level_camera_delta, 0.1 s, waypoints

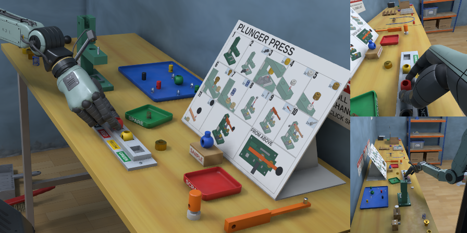R -116 584 1278, 64 77 10, 16 0 -99, 14, tips 20 33 148, 20 79 150, 8 54 76, -13 51 67. Camera 623, 2 40 91, 100 -6 0

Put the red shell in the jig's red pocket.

R500500500500499500501t500499500i500501500m500499501r500499501
